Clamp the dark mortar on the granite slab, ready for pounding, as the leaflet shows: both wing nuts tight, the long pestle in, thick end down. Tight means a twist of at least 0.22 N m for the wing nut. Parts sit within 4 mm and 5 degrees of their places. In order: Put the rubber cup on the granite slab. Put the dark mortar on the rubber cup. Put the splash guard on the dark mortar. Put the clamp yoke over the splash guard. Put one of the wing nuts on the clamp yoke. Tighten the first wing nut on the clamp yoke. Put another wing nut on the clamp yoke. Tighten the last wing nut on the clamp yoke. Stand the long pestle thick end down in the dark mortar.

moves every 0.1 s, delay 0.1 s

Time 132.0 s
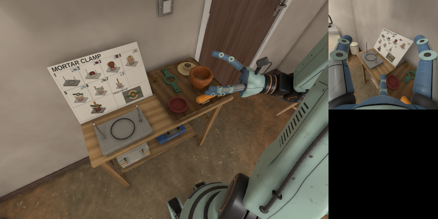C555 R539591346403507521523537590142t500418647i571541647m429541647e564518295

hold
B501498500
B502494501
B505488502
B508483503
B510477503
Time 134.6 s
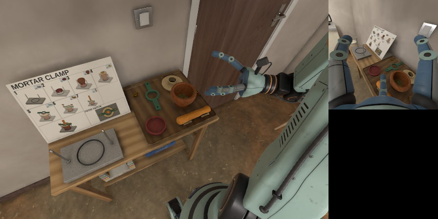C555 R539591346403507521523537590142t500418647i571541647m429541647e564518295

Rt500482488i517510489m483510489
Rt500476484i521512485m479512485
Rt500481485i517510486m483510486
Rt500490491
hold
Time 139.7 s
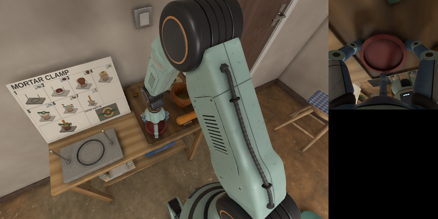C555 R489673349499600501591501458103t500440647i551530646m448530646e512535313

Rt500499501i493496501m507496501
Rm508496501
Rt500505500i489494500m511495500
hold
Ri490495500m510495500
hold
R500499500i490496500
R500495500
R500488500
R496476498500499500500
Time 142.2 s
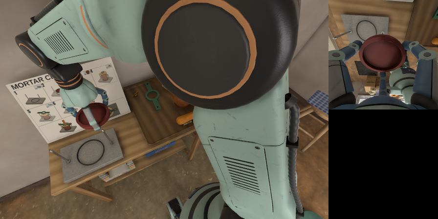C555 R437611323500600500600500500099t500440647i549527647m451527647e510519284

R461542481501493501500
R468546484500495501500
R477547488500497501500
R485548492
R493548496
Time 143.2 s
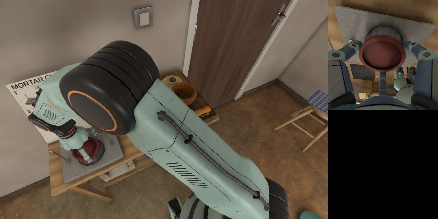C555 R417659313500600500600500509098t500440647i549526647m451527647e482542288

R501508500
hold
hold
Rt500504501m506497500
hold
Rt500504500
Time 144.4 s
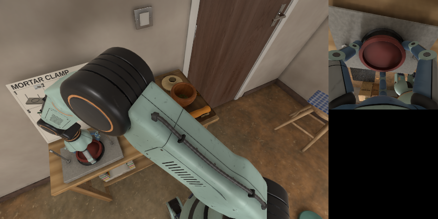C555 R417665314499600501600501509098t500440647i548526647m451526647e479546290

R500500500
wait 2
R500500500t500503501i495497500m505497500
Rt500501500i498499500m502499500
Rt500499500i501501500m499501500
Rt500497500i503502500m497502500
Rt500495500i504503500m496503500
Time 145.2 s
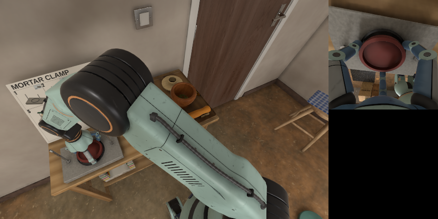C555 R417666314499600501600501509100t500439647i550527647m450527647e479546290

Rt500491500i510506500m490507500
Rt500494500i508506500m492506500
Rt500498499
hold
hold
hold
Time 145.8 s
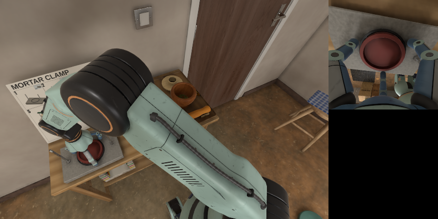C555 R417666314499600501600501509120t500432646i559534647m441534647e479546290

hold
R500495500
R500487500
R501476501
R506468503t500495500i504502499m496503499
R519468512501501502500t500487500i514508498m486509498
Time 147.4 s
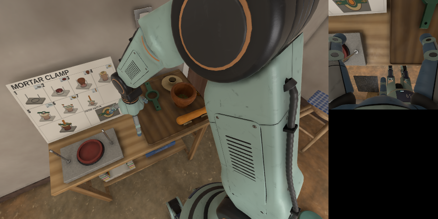C555 R468642346487598516598515488142t500409641i578545642m422545642e517520292

R552494533504509500500
R551495532504509500500
R551496533505508499500
R552496533505508498500
R552497533504509498500
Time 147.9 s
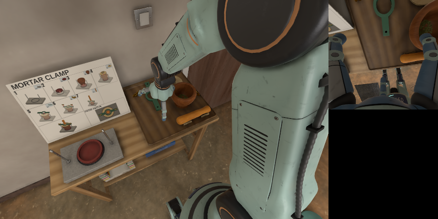C555 R496639364489596525595517474142t500409641i578545642m422545642e528517293

R551497533504508498500
R549498532504507498500
R541502528503506498500
R530506522502504498500
R516509516502503498500
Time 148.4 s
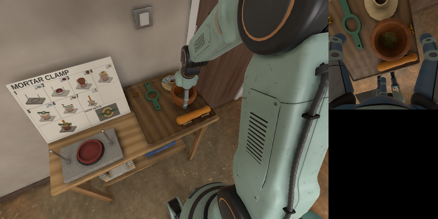C555 R522639380495595532591517463142t500409641i578545642m422545642e535518298

R505510508
R501507503
hold
hold
hold
R500505502
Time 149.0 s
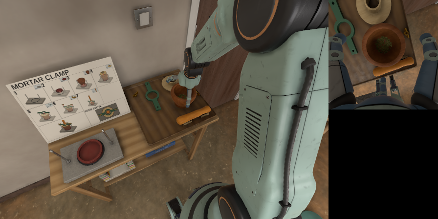C555 R525642383497594533591516461142t500409641i578545642m422545642e535521303

R500511504
R501520507500500501500
R501527509
R500527509
R500524508
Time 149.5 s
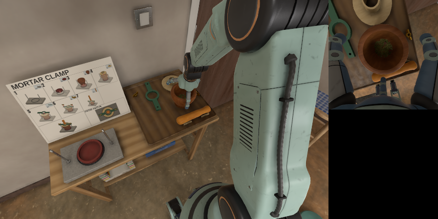C555 R525650386496594533591517461142t500409641i578545642m422545642e535525309

R500517506
R500511504
R499505501
hold
hold
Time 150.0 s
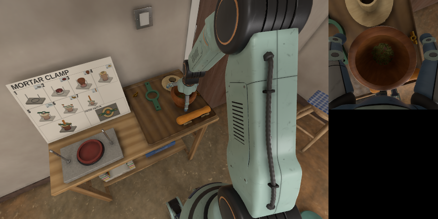C555 R525658389496594533591517461142t500409641i578545642m422545642e534531316

Rt500506504i493496504m504498503
Rt500512505i488493504m509495505
Rt500512505m510494505
Rt500508502i491495502m509495503
Ri488493501m511493501
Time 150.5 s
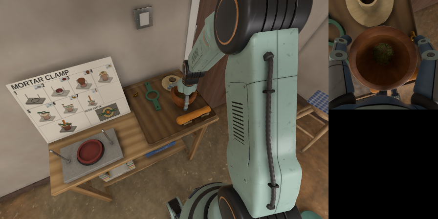C555 R525658389496594533591517462142t500420646i568539646m429541646e534531316

Rt500503500i489494500m500500501
Rt500506500i495497500m497502500
Rt500505502i494497502m509495502
R500500500t500514504i478488503m532482503
Rt500526504i462478499m545474499
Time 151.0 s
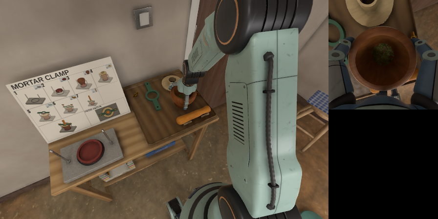C555 R525658389496594533591517461133t500425647i561535646m432539647e534531316

Rt500532503i457476496m543474498
Ri456477496m541475498
Rm540474498
Ri457477496m540473498
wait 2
R500495500
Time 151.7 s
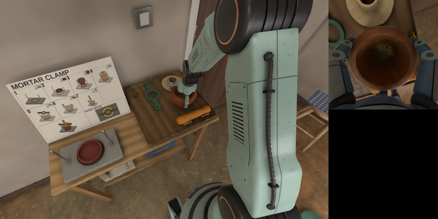C555 R525658389496594534591517462126t500427647i560535647m439537647e534531316

R500488499
R494478496500498500500
R487471490499496500500
R478471484499493500500
R470476479499491500500m540471499
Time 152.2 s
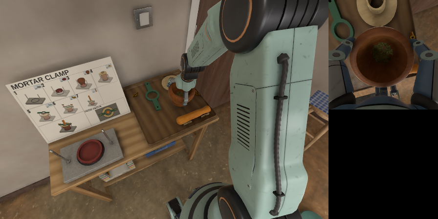C555 R521648386495594533592517465126t500427647i558534647m439538647e534526310

R465477477500490500500
R465477476500489500500
R465477476499488500500i460478496m540470498
R466477476499488500500
R466477476499488501500
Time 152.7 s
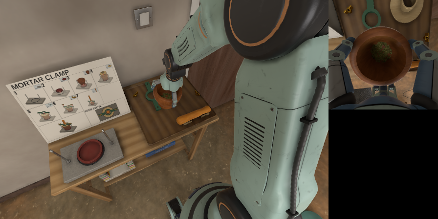C555 R502636373489595531598516485126t500427647i557534648m438538647e531518296

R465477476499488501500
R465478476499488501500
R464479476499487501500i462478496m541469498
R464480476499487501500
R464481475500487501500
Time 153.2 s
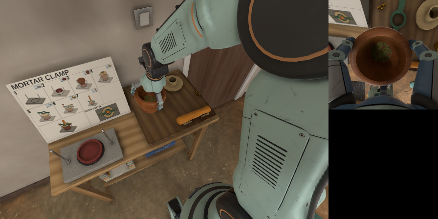C555 R483625360482595526598516508126t500426647i556534648m437537646e530514285

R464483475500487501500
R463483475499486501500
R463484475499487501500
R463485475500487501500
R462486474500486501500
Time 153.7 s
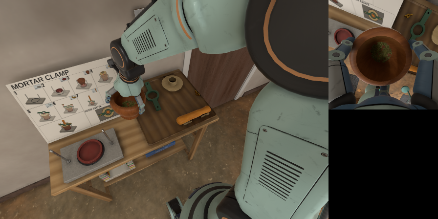C555 R462616346476595521593517532126t500426647i556534648m437537646e529512280

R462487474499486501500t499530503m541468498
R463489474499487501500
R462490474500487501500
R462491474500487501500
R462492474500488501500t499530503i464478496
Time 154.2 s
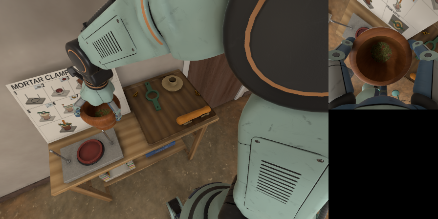C555 R441610331471595514582517555126t500426647i556534648m437537646e524513278

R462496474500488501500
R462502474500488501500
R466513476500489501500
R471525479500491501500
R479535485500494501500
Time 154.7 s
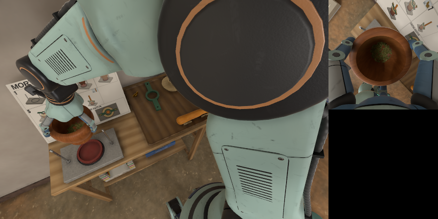C555 R421613318468594508568517571126t500426647i556534648m437537646e513516279

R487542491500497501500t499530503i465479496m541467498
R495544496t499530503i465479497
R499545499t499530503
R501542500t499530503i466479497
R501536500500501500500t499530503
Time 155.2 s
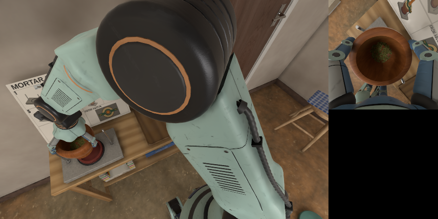C555 R415637314467594507565517574126t500426647i556534648m437537646e500524283

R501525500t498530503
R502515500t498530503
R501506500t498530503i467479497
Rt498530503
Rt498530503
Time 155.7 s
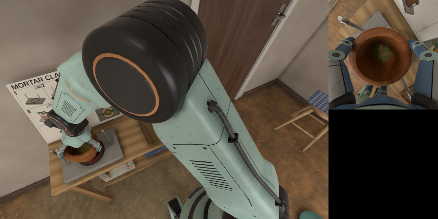C555 R415647314467594507565517574126t500426647i556534648m437537647e495529286

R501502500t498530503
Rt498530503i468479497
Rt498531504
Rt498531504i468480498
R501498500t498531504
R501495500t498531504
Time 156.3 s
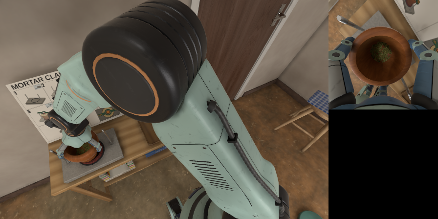C555 R415647314467594507565517574126t500425647i556533648m437537647e495529286

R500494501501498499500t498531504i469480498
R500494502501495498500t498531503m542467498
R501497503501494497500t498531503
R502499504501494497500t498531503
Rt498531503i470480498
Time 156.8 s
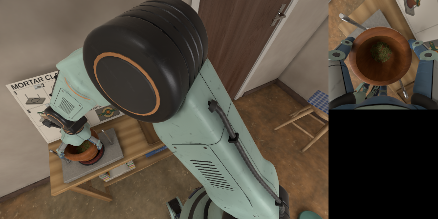C555 R416646315470595506560514578126t500425647i556533648m437537647e495529286

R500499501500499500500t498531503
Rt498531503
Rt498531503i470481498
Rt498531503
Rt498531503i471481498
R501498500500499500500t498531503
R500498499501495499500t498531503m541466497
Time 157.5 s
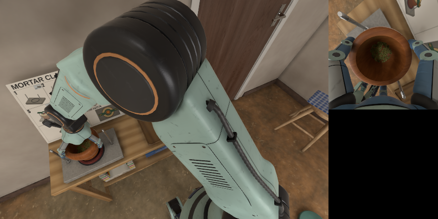C555 R416646315471595506559513580126t500425647i556533648m437537647e495529286

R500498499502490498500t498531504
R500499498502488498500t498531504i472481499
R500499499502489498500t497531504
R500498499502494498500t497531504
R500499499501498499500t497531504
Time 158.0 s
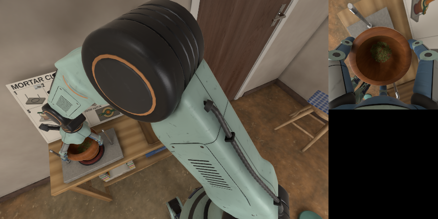C555 R416645315473596504544508589126t500425647i556533648m437536647e494530286

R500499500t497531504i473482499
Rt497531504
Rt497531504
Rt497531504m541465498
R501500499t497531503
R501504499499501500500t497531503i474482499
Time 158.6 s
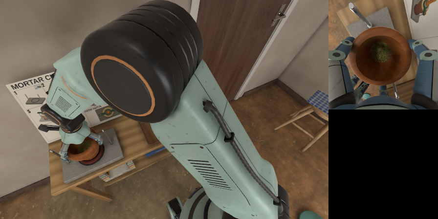C555 R416646315473596505543508590126t500425647i557533648m437536647e494530286

R500507500499502501500t497532503
R500508500t497531503m541465497
R500506500t497531503
Rt497531503
R501501500t497531503i475483499
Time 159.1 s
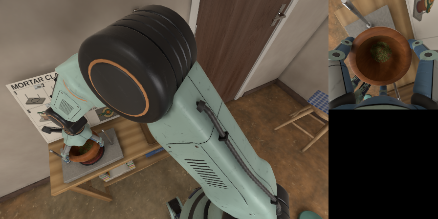C555 R416649315473596504545509589126t500425647i557533648m437536647e493531287

Rt497532503
Rt497532503
R500500500500500500500t497532503
Rt497532503
R500500499t498523504i481487500m533477501
Rt499508502i494496501m511491503
Rt500499500i501500500m499500500
Rt500497500i502501500m497500500
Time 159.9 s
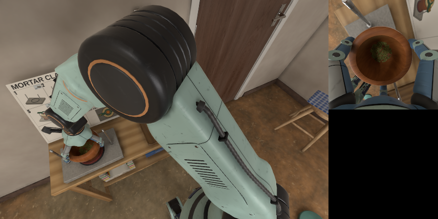C555 R416649314473596504545509589128t500425647i558533647m437538647e492531287

Rt500495500i503502500m495501500
Rt500491498i514508498m490504498
hold
Rt500496498m496502499
Rt500501500i502502499
hold
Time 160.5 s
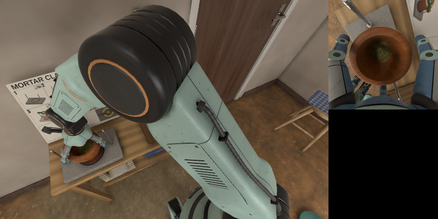C555 R416649314473596504545509589142t500414645i573542646m427542645e493531287

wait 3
R502495500
R504488500
R506478499
R510469500
R516463505500503501500
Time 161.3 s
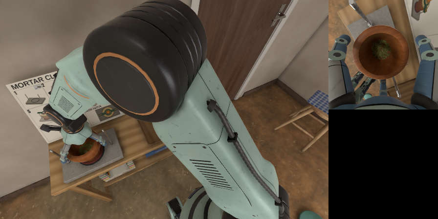C555 R417644314473596504545509589142t500416645i572542645m427542645e496528286

R522465512501506502500t500507501i492495501m504498501
R529476524501511503500t500515501i487492501m510495501
R535489536502516504500t500514501i488493501m510495501
R538499543502519505500t500510500i489494500m511494500
R539504545503520506500t500506500i490494500m511494500
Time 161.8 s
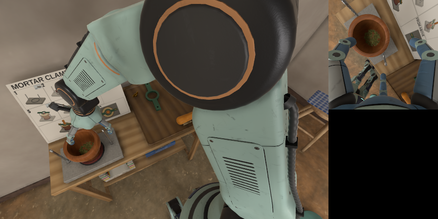C555 R431629325469594511558510581128t500429646i561535647m436537646e511519284

R539505545504520506500t500505500i490494500m510494500
R538506544504520506500t500504500i490494500m511494500
R538507545503520505500t500505500i489494500m511493500
R539507546502520504500t500507500i489494500m511494500
R538508546501520503500t500509500i496497500m510494500
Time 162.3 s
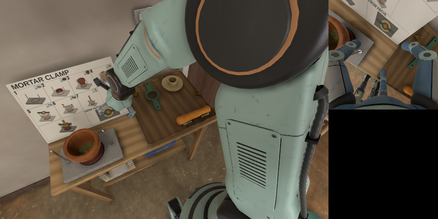C555 R452632350466590528583515554098t500438647i546526647m452528646e520517288

R538509546500520502500t500510500i496497500m504497500
R538511546499519501500t500509500m504497500
R538512546498518500500t500509500i498499500
R537512546497518499500t500501500i495497500m505497500
R538513547496518498500t500509499i485492497m515492497
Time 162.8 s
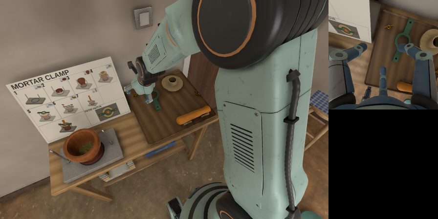C555 R473637375474589538596519521076t500452647i539522647m461522646e522521298

R538514547494517498500t500503500i497498500m503498500
R537515547493517498500i504503500m496502500
R537515546492517498500i508505501m492505501
R536514545492516498500
R535514544492515498500
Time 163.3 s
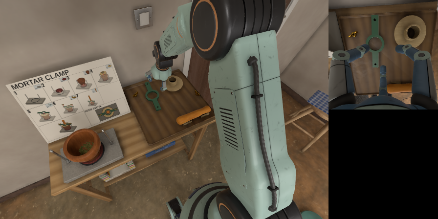C555 R495644400488594532598517486069t500456647i536521646m464521646e524532315

R534515542493514498500
R527516535495512498500
R520517526496508499500
R510515515498504499500
R503512507
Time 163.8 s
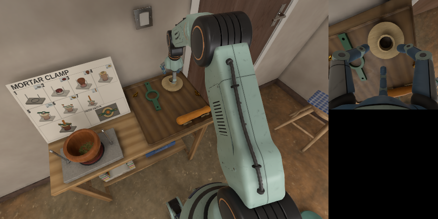C555 R512653420497598521592511462072t500456647i538522646m462522646e528550332

R500506502501501500500
R500502500
hold
hold
R500505502
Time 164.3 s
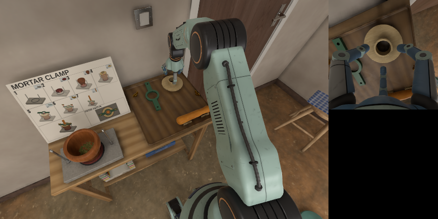C555 R512656422498598521591510460072t500456647i538522646m462522646e528554334

R500511503
R500519504
R499522505500499500500
R499518505
R500511503
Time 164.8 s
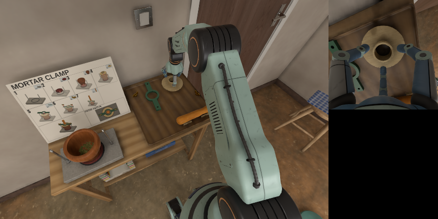C555 R512663424498598520591510460072t500456647i538522646m462522646e528559337

R500506501
hold
hold
Rt500506500i495497500m505497500
Rt500512500i490494500m510494500
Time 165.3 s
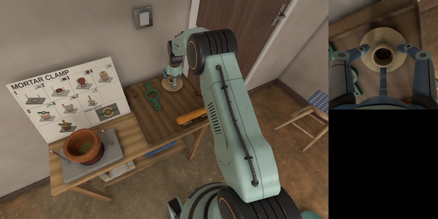C555 R512667424498598521591510461072t500456647i537522646m462522646e527561338

Rt500512500i490494500m510494500
Rt500510500i491494500m510494500
Rt500503499i496498499m504497499
Rt500509496i488493495m512493495
Rt500516494i481489492m520488492
Rt500516494i481489492m520488492
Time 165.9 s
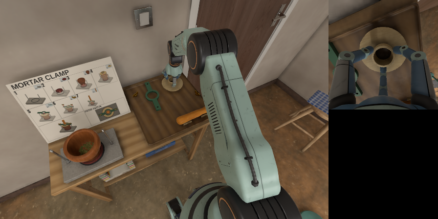C555 R512667424498598521591510461052t500467647i529517646m470517646e527561338

hold
hold
R500494500
R499487499m519488492
R495479493500497500500
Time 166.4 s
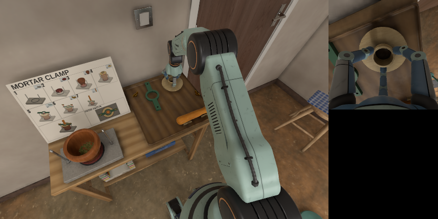C555 R512666424498598521591510461050t500468646i528516646m471517646e527561337

R488473485499493499500
R477471474499488499500
R468473463499483499500
R465475458498481499500
R464474458498480500500
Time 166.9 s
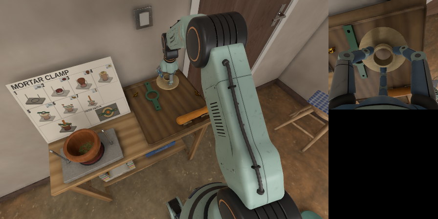C555 R503652413495598520597509477050t500468646i528517646m471517646e524547328

R463474457498478500500
R463474457498478499500
R462475456498477500500
R462476456498477500500
R462477456498477500500
